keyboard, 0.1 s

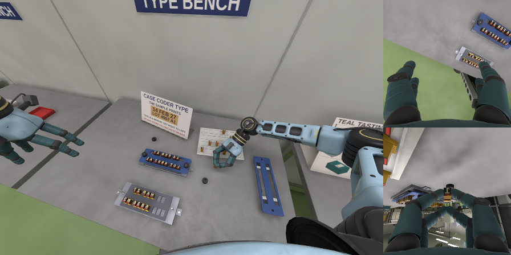R 121 548 272, -58 69 -42, 59 0 -81, 8, tips 18 -11 130, 19 13 130, -19 4 128, -19 -6 128. L -390 304 189, 0 100 0, 99 0 17, 112, tips 19 66 131, 19 -66 131, -19 -66 131, -19 66 131. Base. Camera 620, 0 74 67, 100 0 0

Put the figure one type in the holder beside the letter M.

R> a2 r1 i2 q1 l2 x8
